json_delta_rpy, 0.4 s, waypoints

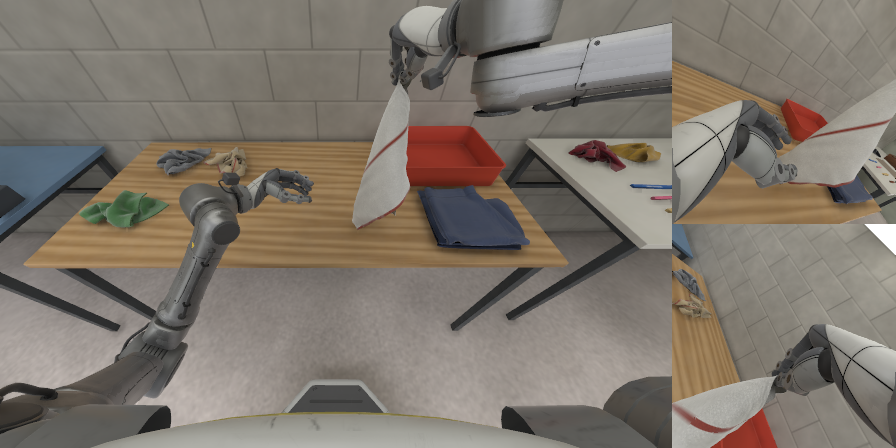R 655 -132 477, 60 -8 -79, 68 57 46, 0, tips 18 46 135, 26 54 136, 9 54 136, -11 51 132. L 578 76 242, 4 -93 -37, -100 -5 0, 33, tips 15 -26 134, 25 -75 135, 7 -75 135, -12 -76 132. Base. Head 0 49. Camera 133 0 622, 66 0 -75, 0 -100 0

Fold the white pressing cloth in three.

{"right": {"position": {"x": -8.7, "y": 5.8, "z": -0.5}, "rotation": {"roll": 1.7, "pitch": 0.4, "yaw": 14.0}, "thumb": {"thumb_x": 4.8, "thumb_y": 34.8, "thumb_z": -18.4}, "index": {"index_x": -6.5, "index_y": -22.0, "index_z": -11.0}, "middle": {"middle_x": -3.5, "middle_y": -12.2, "middle_z": -6.8}}, "left": {"position": {"x": 2.7, "y": 3.4, "z": 2.0}, "rotation": {"roll": 0.0, "pitch": 0.2, "yaw": -2.3}, "thumb": {"thumb_x": 0.1, "thumb_y": 0.0, "thumb_z": -0.4}}, "base": {"forward": -0.1, "left": 0.0, "turn_left": 0.0}}
